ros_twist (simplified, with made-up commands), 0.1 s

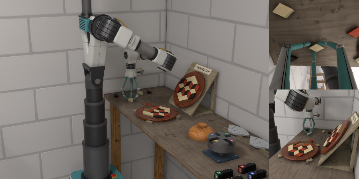R 305 161 816, 0 0 -100, -48 -88 0, 35, tips 0 -23 200, 21 11 199, -21 12 199. Base. Camera -618 -1912 1596, 40 87 -30, 91 -42 0

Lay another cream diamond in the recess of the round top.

twist: {linear: {x: 0.000, y: 0.000, z: 0.005}, angular: {x: 0.00, y: 0.00, z: 0.00}}
gripper: {position: 0.026}
thumb: {thumb_x: 0.000, thumb_y: -0.019, thumb_z: 0.004}
index: {index_x: 0.018, index_y: 0.011, index_z: 0.005}
middle: {middle_x: -0.010, middle_y: 0.010, middle_z: 0.005}
cmd_vel: {linear: {x: 0.000, y: 0.000}, angular: {z: 0.00}}
